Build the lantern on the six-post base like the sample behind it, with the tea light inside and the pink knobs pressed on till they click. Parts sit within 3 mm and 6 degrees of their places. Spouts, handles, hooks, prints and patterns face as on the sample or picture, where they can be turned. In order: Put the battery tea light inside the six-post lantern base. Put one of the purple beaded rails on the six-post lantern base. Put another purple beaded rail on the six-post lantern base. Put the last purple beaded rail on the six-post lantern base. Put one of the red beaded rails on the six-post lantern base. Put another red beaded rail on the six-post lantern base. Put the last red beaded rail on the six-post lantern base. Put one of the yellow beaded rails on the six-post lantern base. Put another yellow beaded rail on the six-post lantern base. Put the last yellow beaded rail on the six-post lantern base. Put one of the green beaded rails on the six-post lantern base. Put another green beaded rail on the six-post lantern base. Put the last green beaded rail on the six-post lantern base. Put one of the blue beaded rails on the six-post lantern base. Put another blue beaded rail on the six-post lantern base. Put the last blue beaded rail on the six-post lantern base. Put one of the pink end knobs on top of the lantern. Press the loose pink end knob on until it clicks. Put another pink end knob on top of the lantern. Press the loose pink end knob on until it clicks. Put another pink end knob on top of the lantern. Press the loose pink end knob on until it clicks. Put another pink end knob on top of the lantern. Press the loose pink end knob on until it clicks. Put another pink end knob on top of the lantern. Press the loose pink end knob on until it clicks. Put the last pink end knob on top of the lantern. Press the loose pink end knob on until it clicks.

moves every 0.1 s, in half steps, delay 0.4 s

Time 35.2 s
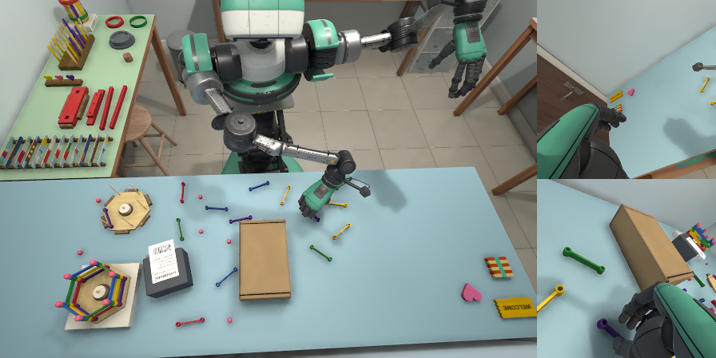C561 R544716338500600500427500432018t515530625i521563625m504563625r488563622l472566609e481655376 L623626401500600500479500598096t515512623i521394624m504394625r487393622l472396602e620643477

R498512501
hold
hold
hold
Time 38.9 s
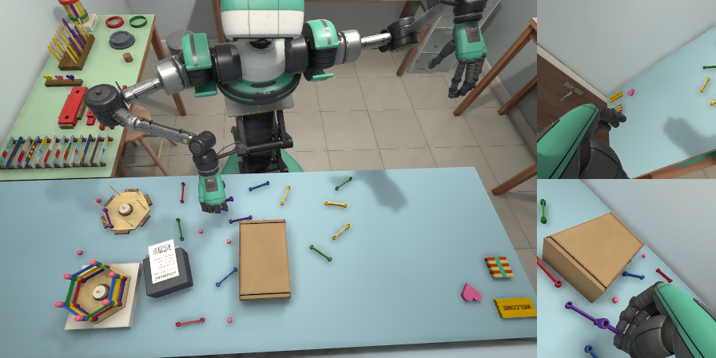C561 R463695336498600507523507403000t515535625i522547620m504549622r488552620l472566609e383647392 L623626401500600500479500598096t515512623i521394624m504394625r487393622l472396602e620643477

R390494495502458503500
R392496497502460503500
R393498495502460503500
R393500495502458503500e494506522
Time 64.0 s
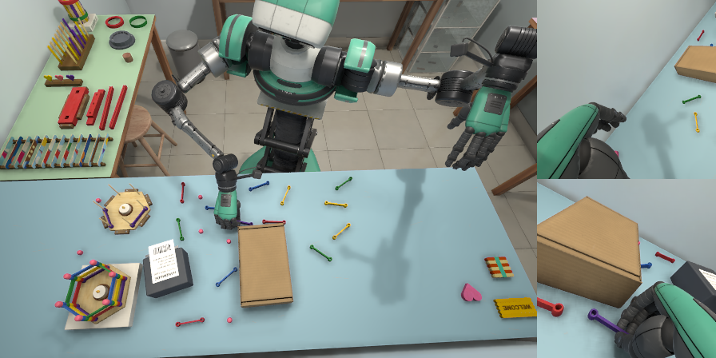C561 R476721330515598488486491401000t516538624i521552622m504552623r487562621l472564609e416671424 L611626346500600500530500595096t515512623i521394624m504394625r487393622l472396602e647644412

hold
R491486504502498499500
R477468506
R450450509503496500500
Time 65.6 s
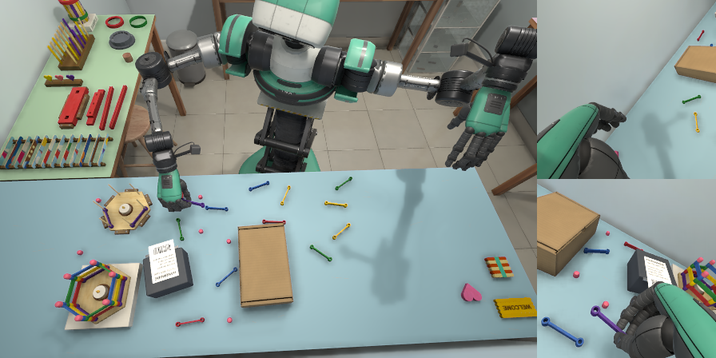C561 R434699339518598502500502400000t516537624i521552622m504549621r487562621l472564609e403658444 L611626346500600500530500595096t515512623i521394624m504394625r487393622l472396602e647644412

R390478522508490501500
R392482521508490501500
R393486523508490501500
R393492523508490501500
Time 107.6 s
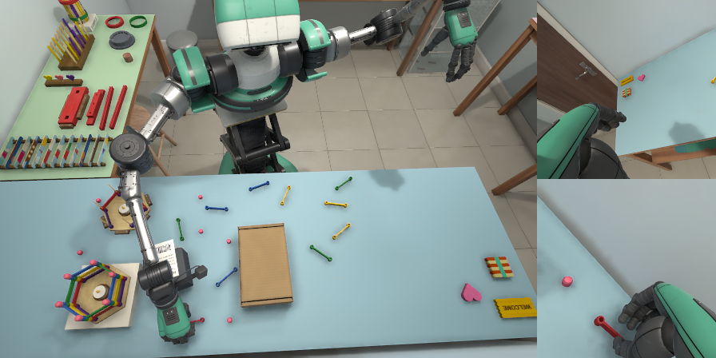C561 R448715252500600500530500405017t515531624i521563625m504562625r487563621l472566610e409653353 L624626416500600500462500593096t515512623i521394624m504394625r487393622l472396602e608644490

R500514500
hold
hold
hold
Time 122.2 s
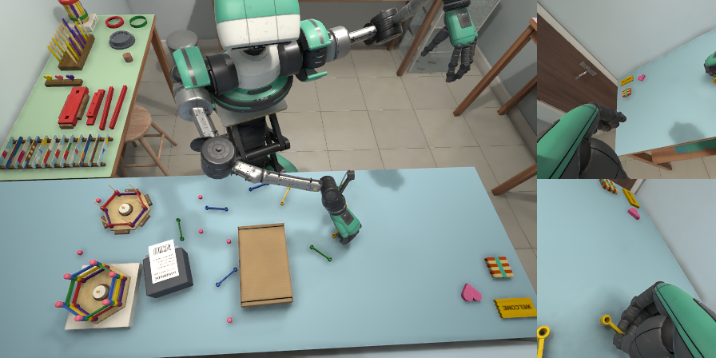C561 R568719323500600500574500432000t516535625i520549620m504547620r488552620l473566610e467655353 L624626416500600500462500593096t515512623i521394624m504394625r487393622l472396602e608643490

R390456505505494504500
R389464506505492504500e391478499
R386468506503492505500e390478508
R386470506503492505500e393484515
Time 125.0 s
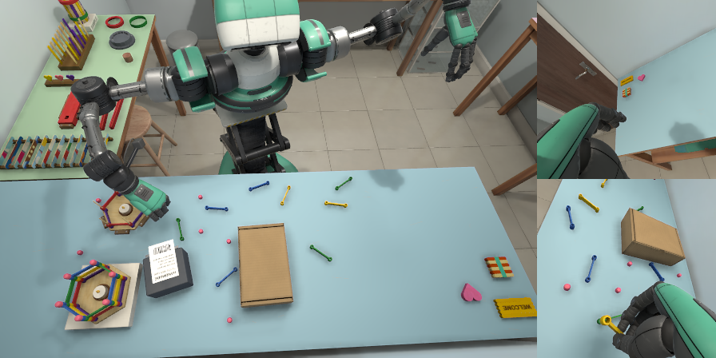C561 R416689332482598510590521461000t517535625i520548619m504546620r488552620l473566610e366652407 L623626416500600500462500593096t515512623i521394624m504394625r487393622l472396602e608644490

R470522502
R487514499
hold
hold
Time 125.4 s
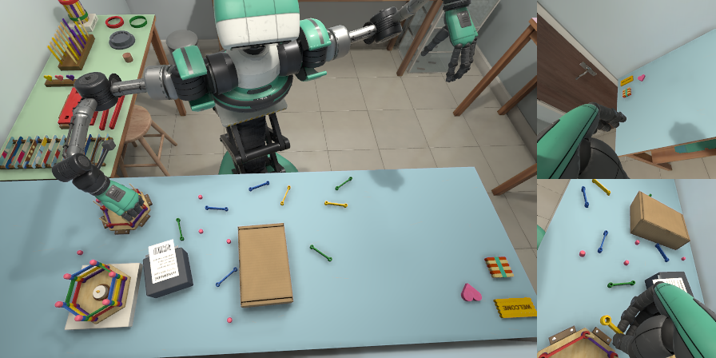C561 R396693333479597510590524464000t517535625i520548619m504546620r488552620l473566610e365654413 L623626416500600500462500593096t515512623i521394624m504394625r487393622l472396602e608643491

hold
R504500502500496500500
R507504503500492503500
R507506503500492503500
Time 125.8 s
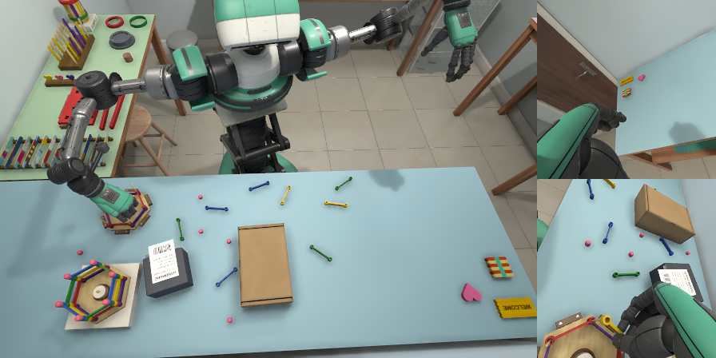C561 R391696333478597511590525465000t517535625i520548619m504546620r488552620l473566610e365654414 L624626416500600500462500593096t515512623i521394624m504394625r487393622l472396602e608643491

R504508502500494503500
R501508502
R500510500
R500512500
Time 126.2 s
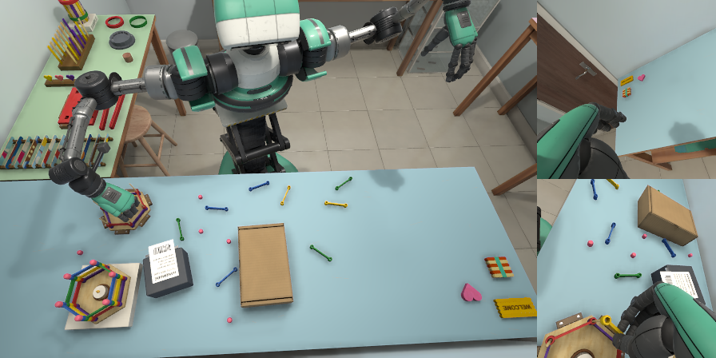C561 R392697333476597510591526468000t517535625i520548619m504546620r488552620l473566610e365654414 L623626416500600500462500593096t515512623i521394624m504394625r487393622l472396602e608643491

R500518500
R500532500
R500546500
R500554500
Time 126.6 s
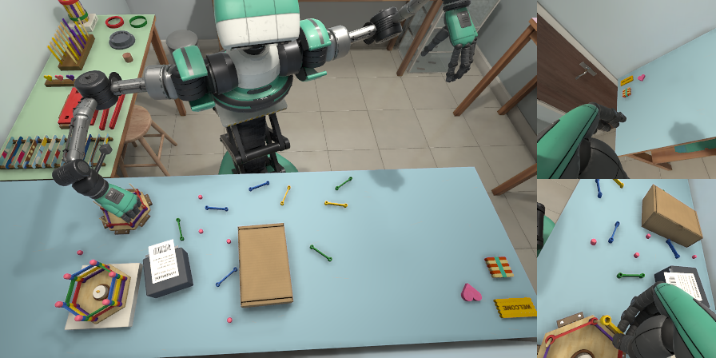C561 R392698333475596509592526470000t517535625i520548619m504546620r488552620l473566610e365653414 L624626416500600500462500593096t515512623i521394624m504394625r487393622l472396602e608643491

R500552500e500508500
R500536500
R500518500499500498500
hold
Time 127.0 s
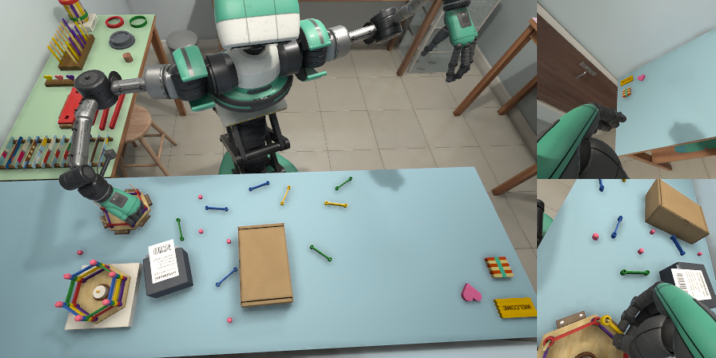C561 R393706333475596509592526470000t517535625i520548619m504546620r488552620l473566610e365653414 L624626416500600500462500593096t515512623i521394624m504394625r487393622l472396602e608643491

hold
hold
Rt500506498i500497499m500502501
Rt501500500i500499500m500499500
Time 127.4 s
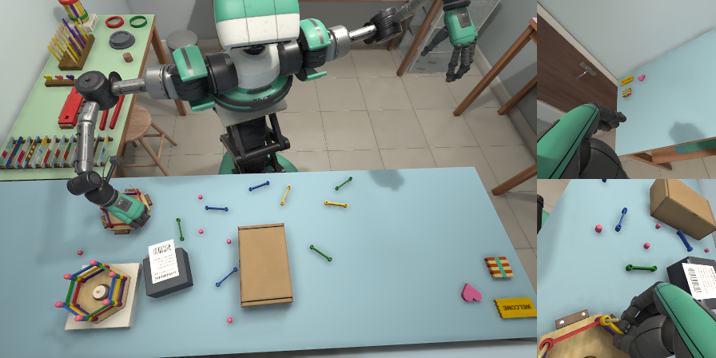C561 R392712333476597509592526470000t517534625i520548619m504546620r488552620l473566610e365654414 L623626416500600500462500593096t515512623i521394624m504394625r487393622l472396602e608643491

R498498501t500499500i500501500m500501500r500501500l500501500
R497498502t500499500i500502500m500501500r500502500l500502500
R494498502t500499500i500503500m500503500r500503500l500503500
R492494503t500498499i500503500m499503500r500504500l500504500
R494480502t500497500i500503501m499503500l500502500
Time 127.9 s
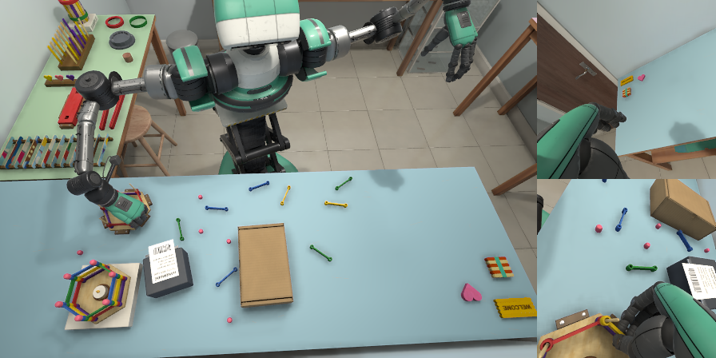C561 R392712333476597509592526470000t517533625i521548619m504547620r488552620l473566610e365654414 L623626416500600500462500593096t515512623i521394624m504394625r487393622l472396602e608643491

R498460501i500502500l500499500
R500438500i500501500m500501500r500501500l500497500
R503426500t499498500i500504502m500505502r500505501l500496500
R517436500t499500500i500507504m500508504r500506501
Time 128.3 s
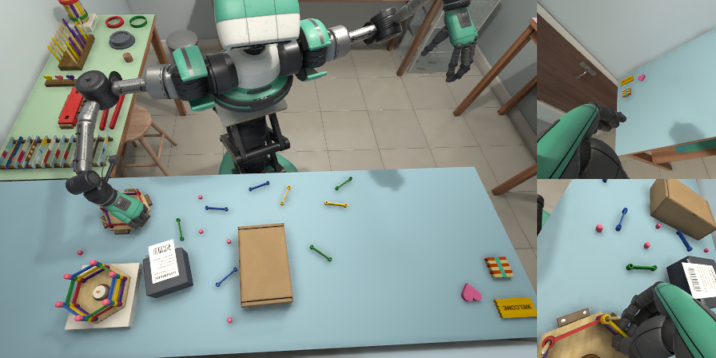C561 R392712333476597509592526470004t517532625i521552620m504550620r488555620l473569610e365654415 L624626416500600500462500593096t515512623i521394624m504394625r487393622l472396602e608643491

R539456496499500498500t498501499i500507504m500509504r500505501
R571480496499498496500r500503501
R598494496499498496500i500502501m501504501e503502473
R614502497498498494500i500501501m501502501
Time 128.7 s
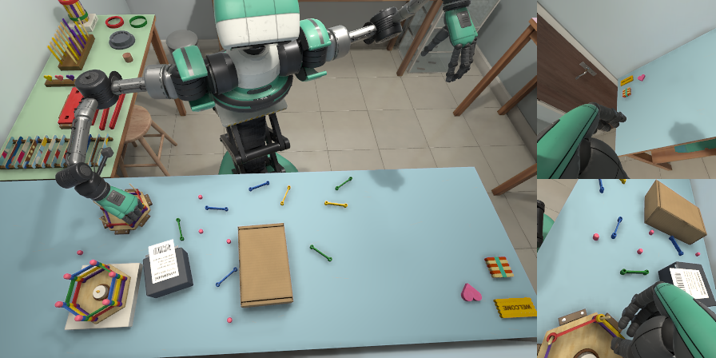C561 R391701334476597509592526470009t517529625i521554620m503552620r488557620l472567610e365654415 L623626416500600500462500593096t515512623i521394624m504394625r487393622l472396602e608643491

R616504500498498494500i500501501
R617506505498498494500m500501501
R616510508497498492500
R616512510497500492500
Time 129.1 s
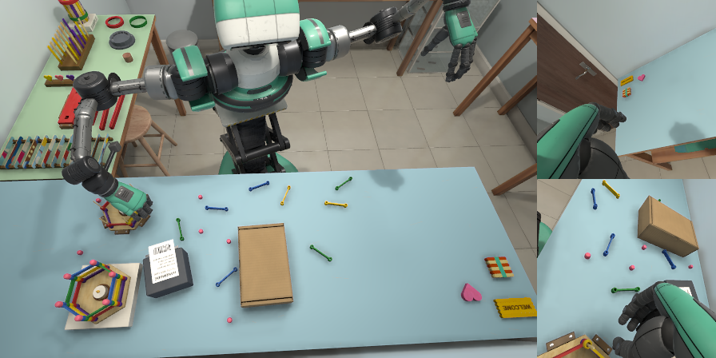C561 R404695333478597508593524470016t515530624i521561624m503561624r488563621l472566610e366653411 L623626416500600500462500593096t515512623i521394624m504394625r487393622l472396602e608643490

R614514512497500492500
R614514514497498492500
R613514517497498492500
R614514522498498494500
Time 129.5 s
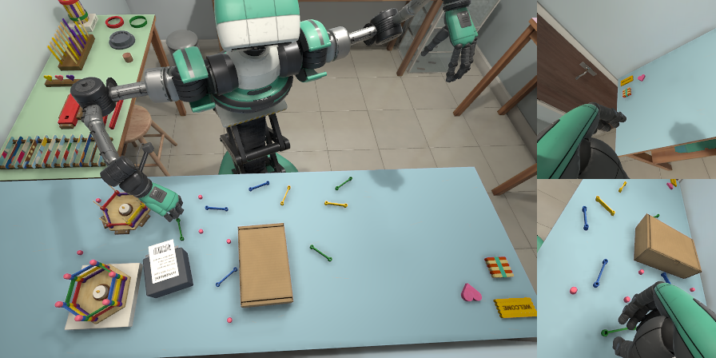C561 R428696333481598506594520471017t515530624i521562625m504563625r488563621l472566610e367651403 L624626416500600500462500593096t515512623i521394624m504394625r487393622l472396602e608644490

R614514524498498494500
R613516527499498491500
R611516528499498491500e543490430
R608518531497498492500
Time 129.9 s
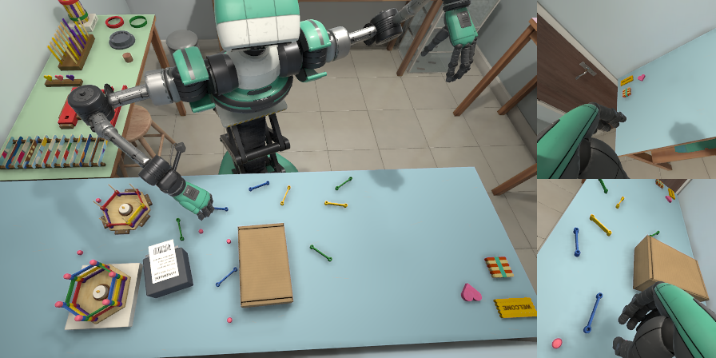C561 R451699336485599504595515472017t515530624i521562625m504563625r488563621l472566610e371650392 L624626416500600500462500593096t515512623i521394624m504394625r487393622l472396602e608644490

R608516531495498494500i500501500
R607522536497500492500
R608522538497500492500
R607524539497498492500e584502435
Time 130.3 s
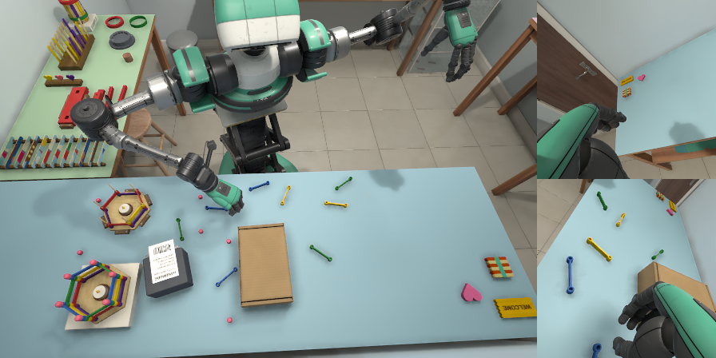C561 R474703341490599504596511473017t515530624i521562625m504563625r488563621l472566610e378649378 L624626416500600500462500593096t515512623i521394624m504394625r487393622l472396602e608644490

R604524539497498492500e590502440
R594526538497498492500e585506451
R579528534498500494500
R556526524498500494500
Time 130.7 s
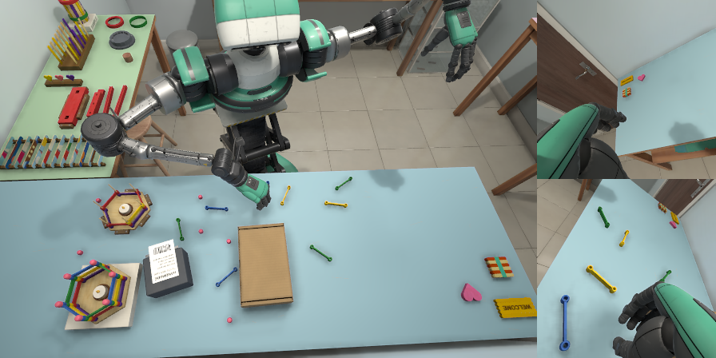C561 R496707348494600502596506474018t515530624i521563625m504563626r488563621l472566610e392648363 L624626416500600500462500593096t515512623i521394624m504394625r487393622l472396602e608643490

R533522515
R515514507
hold
hold
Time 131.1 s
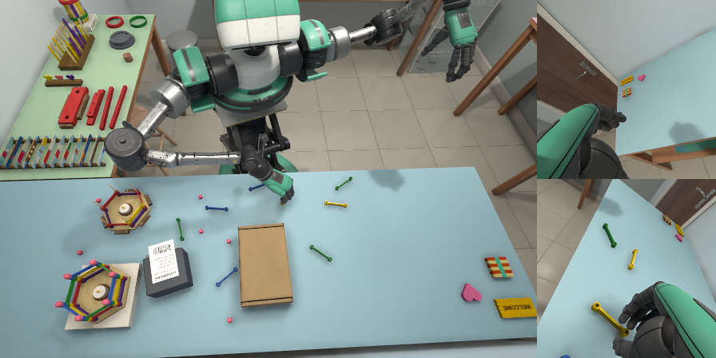C561 R516712356498600501597502475018t515530624i521563625m504563626r488563621l472566610e409649353 L624626416500600500462500593096t515512623i521394624m504394625r487393622l472396602e608644490

hold
R499508498
R500516497500498500500
R502524499
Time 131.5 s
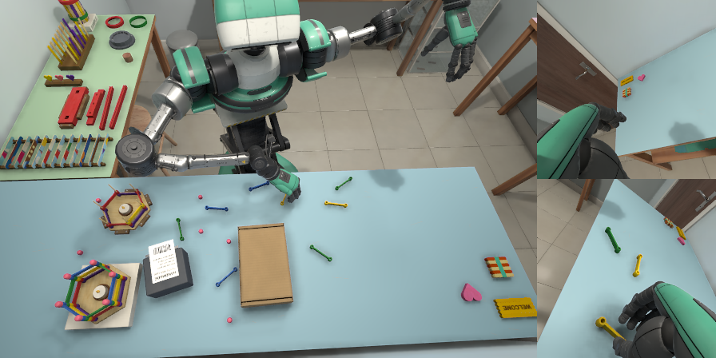C561 R520715358500600500597500475018t515530624i521563625m504563625r488563621l472566610e414651351 L624626416500600500462500593096t515512623i521394624m504394625r487393622l472396602e608644490

R500524500
R500518500
R500510500
R500504500
hold
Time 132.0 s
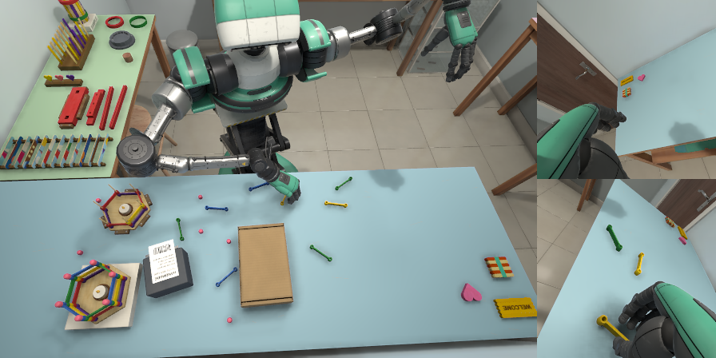C561 R520718357500600500597500476018t515530624i521563625m504563626r488563621l472566610e414653351 L624626416500600500462500593096t515512623i521394624m504394625r487393622l472396602e608644490

R500500500
hold
hold
Rt501513498i501491497m500493498r499495500
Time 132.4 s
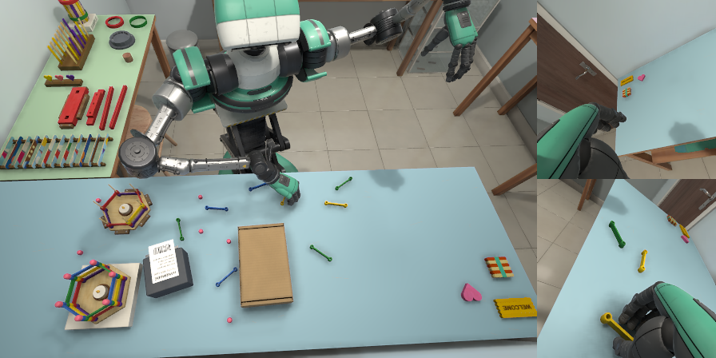C561 R520721357500600500597500476018t515530624i521563625m504563626r488563621l472566610e414654351 L624626416500600500462500593096t515512623i521394624m504394625r487393622l472396602e608644490

hold
Rt502513498i500491497m500493498r500494500
Rt502510498i499491497m501493498r501494499
Rt502514496i499491496r501494499
Rt502517494m501493498
Rt502519492m500493497r500498499
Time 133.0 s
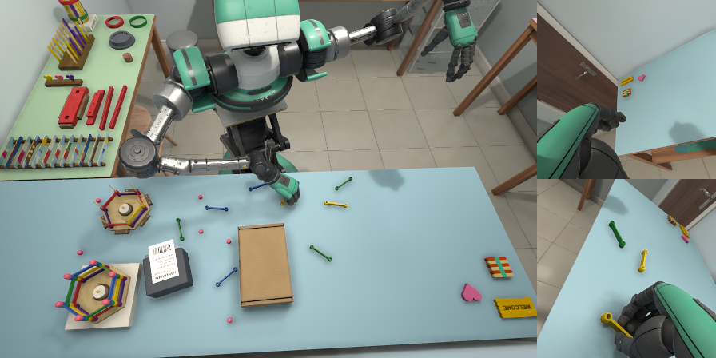C561 R520721357500600500597500476003t516539623i522557623m504558624r487559621l472566610e414654351 L624626416500600500462500593096t515512623i521394624m504394625r487393622l472396602e608644490

Rm500492496r500497498
Rm500491495
Rt501517493i499490496r500499499
hold
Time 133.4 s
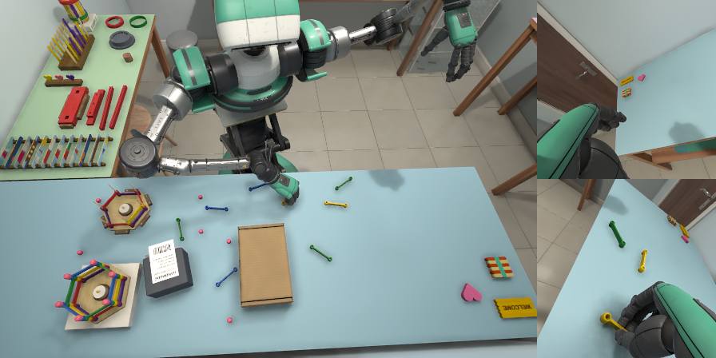C561 R520721357500600500597500476000t517541624i521555623m504555624r488553621l472566610e414654351 L624626416500600500462500593096t515512623i521394624m504394625r487393622l472396602e608644490

hold
R490484493499502498500
R477466482500506500500
R453452465500512500500
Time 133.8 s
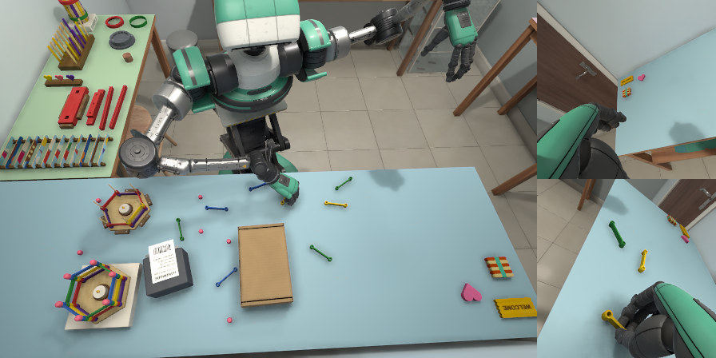C561 R520721357500600500597500476000t517542624i521556623m504553623r488551619l472566610e414654351 L624626416500600500462500593096t515512623i521394624m504394625r487393622l472396602e608644490

R431450451500516500500e426470534
R411454441500518500500e413474547
R402460440501520502500e412482556
R399468442501520502500e417494562
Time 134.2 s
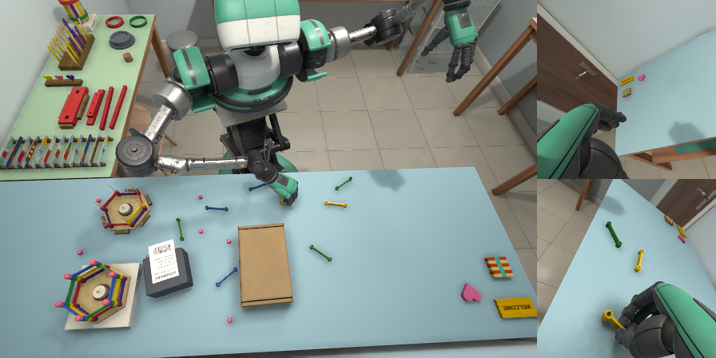C561 R518718356500600500597500474000t517542624i521557623m503553623r488551619l472566610e412653352 L624626416500600500462500593096t515512623i521394624m504394625r487393622l472396602e608644490

R397470446501520502500e419496568
R395474450501520502500e426498572
R393476454501520502500
R391476458501520502500
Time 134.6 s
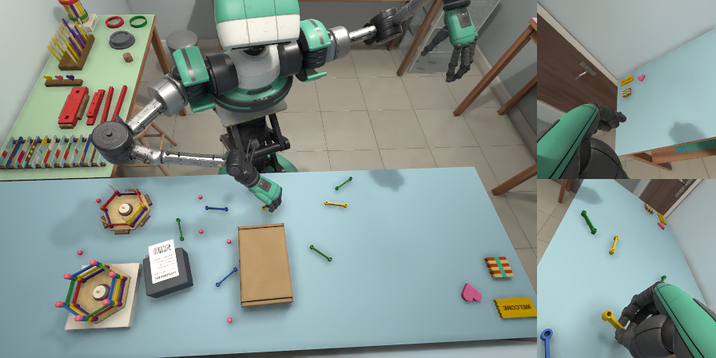C561 R502709345500600500593500463000t517542624i521557623m503553623r488551619l472566610e395648360 L623626416500600500462500593096t515512623i521394624m504394625r487393622l472396602e608643490

R389480462501520502500
R386480464500518500500
R385480467501518502500
R384482472501520502500
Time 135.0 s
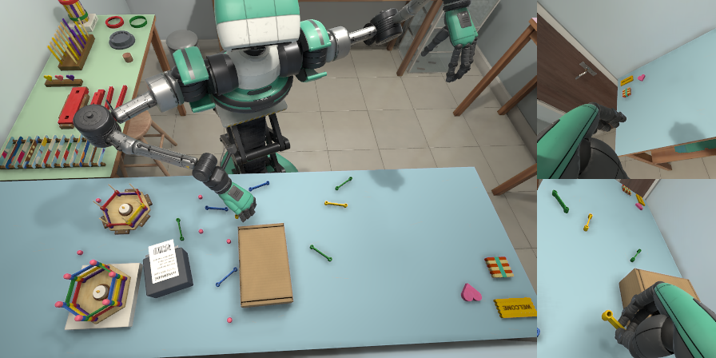C561 R481703335500600501587500450000t517542624i521557623m503553623r488551619l472566610e380648375 L624626416500600500462500593096t515512623i521394624m504394625r487393622l472396602e608643490

R383484478501520502500e474514573
R381484482501518502500e480518571
R382484486500518500500e486518569
R381486489500518500500e489512567
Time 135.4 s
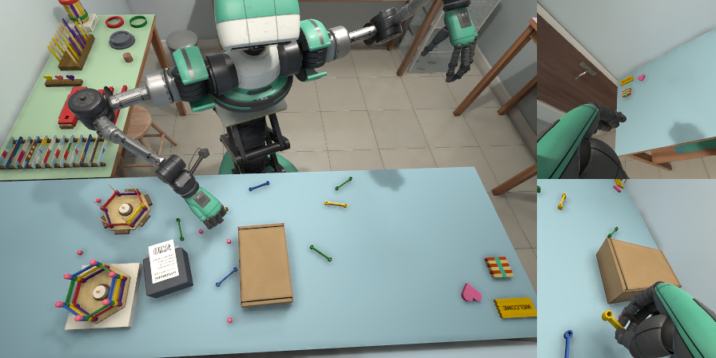C561 R458699328500600501579500439000t517542624i521557623m503553623r488551619l472566610e371650392 L624626416500600500462500593096t515512623i521394624m504394625r487393622l472396602e608643490

R380488495500518503500e493512559
R381486499501518502500e497512554
R382486504501518502500e499510550
R380490508501518502500e501510549
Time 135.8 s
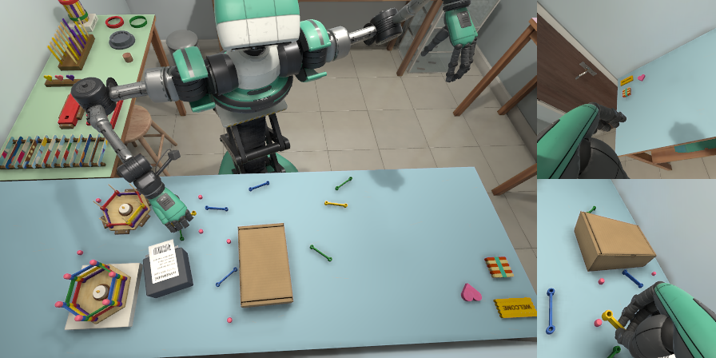C561 R434696324500600501571501429000t517542624i521557623m503553623r488551619l472566610e366653407 L624626416500600500462500593096t515512623i521394624m504394625r487393622l472396602e608644490

R381490512501518502500e501508546
R381490516500520500500e503510545 Le500498503
R382490521500518500500e504506539
R382496528501518502500e505508538
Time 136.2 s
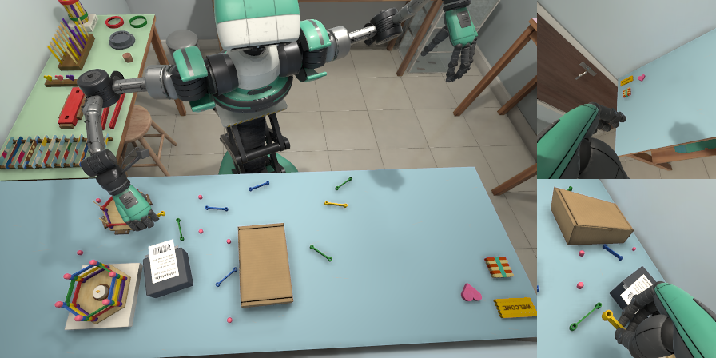C561 R410694324500600502561501421000t517542624i521557623m503553623r488551619l472566610e365655419 L623626416500600500462500593096t515512623i521394624m504394625r487393622l472396602e608644490

R385492528501518502500e505506531
R387498534501518502500e505508528
R386496537501518502500
R387500544501520502500
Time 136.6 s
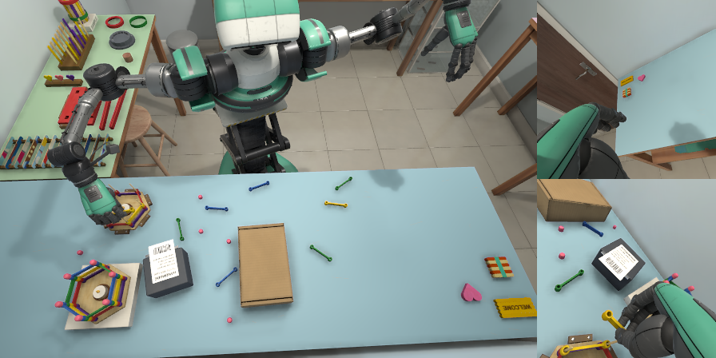C561 R386692327500600502550502414000t517542624i521557623m503553623r488551619l472566610e366657428 L623626416500600500462500593096t515512623i521394624m504394625r487393622l472396602e608644490

R392504548501518502500
R403508547500516500500
R420514540500514500500
R445518530501510502500
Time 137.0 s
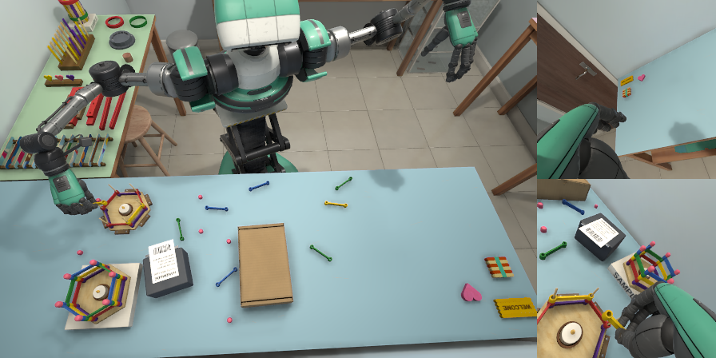C561 R363691334500600502539502408000t517542624i521557623m503553623r488551619l472566610e367658434 L624626416500600500462500593096t515512623i521394624m504394625r487393622l472396602e608643490

R468518518501506502500
R487512507
hold
R500500500
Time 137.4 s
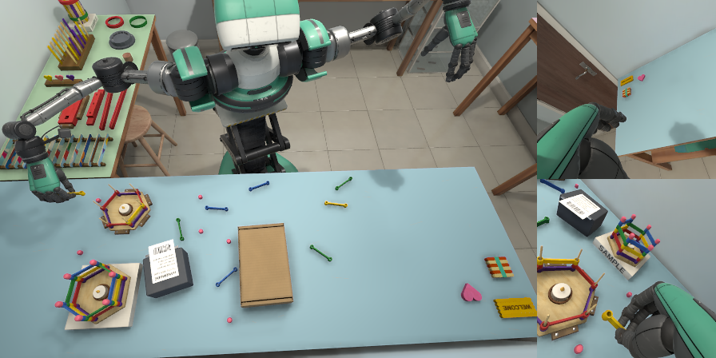C561 R344693343501600502528502404000t517542624i521557623m503553623r488551619l472566610e368659438 L623626416500600500462500593096t515512623i521394624m504394625r487393622l472396602e608644490

hold
hold
B500504500
B502514500
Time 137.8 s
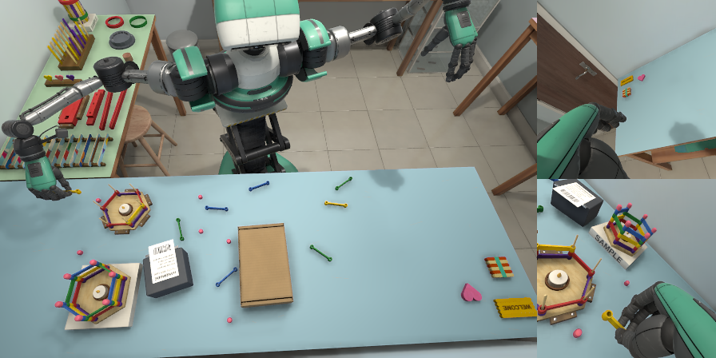C561 R339695345501600503525503403000t517542624i521557623m503553623r488551619l472566610e368659439 L624626416500600500462500593096t515512623i521394624m504394625r487393622l472396602e608644490

B504529500
B506543500
B507554500
B508558501
B508557501
